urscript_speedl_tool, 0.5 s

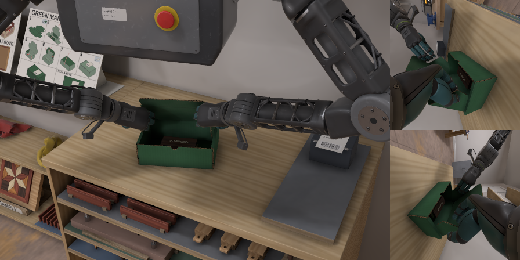R 40 738 1182, 16 64 75, -97 -3 23, 33, tips 15 23 124, 21 71 126, 4 71 126, -12 72 122. L -177 778 1246, 10 63 77, -98 -8 19, 0, tips 15 -40 124, 20 -53 125, 4 -53 125, -13 -56 121. Base. Camera 897, -1 54 84, 100 2 0

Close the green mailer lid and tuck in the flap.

speedl(in_tool([-0.008, -0.067, -0.003, 0.10, 0.26, 0.37]), a=5) # right
rq_move(136) # right
set_thumb([0.000, -0.012, -0.001]) # right
set_index([0.000, 0.009, 0.001]) # right
set_middle([0.000, 0.013, -0.001]) # right
set_ring([-0.002, 0.013, 0.000]) # right
speedl(in_tool([0.050, -0.006, 0.008, -0.09, -0.36, -0.07]), a=5) # left
rq_move(254) # left
set_thumb([0.000, 0.000, 0.000]) # left
set_index([0.001, 0.002, -0.002]) # left
set_middle([0.000, 0.000, 0.000]) # left
set_ring([0.000, 0.000, 0.000]) # left
set_base([0.000, 0.000, 0.000])
